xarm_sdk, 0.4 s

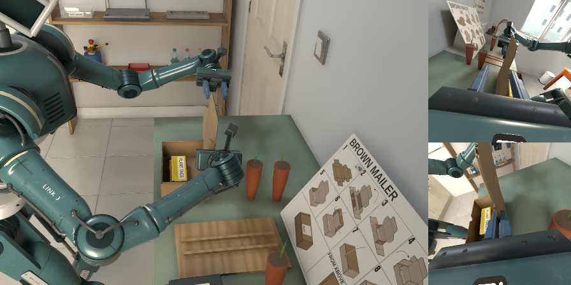R 522 -85 998, -3 90 -43, 100 -1 -9, 6. L 565 145 1059, -1 -99 -17, -99 -1 11, 46. Base. Camera 381 -936 1609, 14 82 -55, 99 -14 5
right.set_servo_cartesian([522.3, -85.0, 998.2, -168.5, -64.2, 79.1])
right.set_gripper_position(43)
left.set_servo_cartesian([565.2, 145.5, 1058.8, 146.9, -78.2, -56.9])
left.set_gripper_position(354)
base.move(0.0, 0.0, 0.0)

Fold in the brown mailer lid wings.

right.set_servo_cartesian([522.5, -85.0, 998.3, -168.6, -64.2, 79.0])
right.set_gripper_position(0)
left.set_servo_cartesian([565.4, 144.1, 1009.0, 165.4, -70.2, -66.8])
base.move(0.0, 0.2, 0.0)
